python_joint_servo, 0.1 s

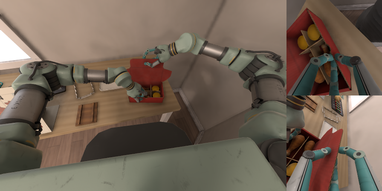R joints 80 47 -82 96 -84 46 -153, 596 -96 250, 32 76 -57, 94 -18 29, 22, tips 0 -18 147, 17 10 147, -17 10 147. L joints 82 19 -106 101 -118 58 -121, 459 -44 68, 4 -39 -92, -98 16 -12, 0, tips 0 9 146, 5 -4 146, -5 -4 146. Torso joints 455. Base. Head -8 56. Camera 98 -11 628, 55 -7 -83, -13 -99 0
right.servo_j([1.390, 0.817, -1.430, 1.670, -1.473, 0.805, -2.672])
right.gripper.move(0.022)
right.move_thumb(0.000, -0.018, 0.147)
right.move_index(0.017, 0.010, 0.147)
right.move_middle(-0.017, 0.010, 0.147)
left.servo_j([1.429, 0.339, -1.848, 1.770, -2.064, 1.020, -2.117])
left.gripper.move(0.000)
left.move_thumb(0.000, 0.009, 0.146)
left.move_index(0.005, -0.004, 0.146)
left.move_middle(-0.005, -0.004, 0.146)
torso.move(0.455)
base.move(0.000, 0.000, 0.000)
head.move(-0.131, 0.974)

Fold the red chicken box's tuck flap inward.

right.servo_j([1.390, 0.817, -1.430, 1.671, -1.473, 0.805, -2.672])
right.gripper.move(0.013)
right.move_thumb(0.000, -0.013, 0.147)
right.move_index(0.013, 0.007, 0.147)
right.move_middle(-0.013, 0.007, 0.147)
left.servo_j([1.430, 0.340, -1.848, 1.773, -2.065, 1.020, -2.116])
left.gripper.move(0.020)
left.move_thumb(0.000, -0.011, 0.133)
left.move_index(-0.019, 0.010, 0.126)
left.move_middle(0.019, 0.010, 0.125)
head.move(-0.129, 0.973)
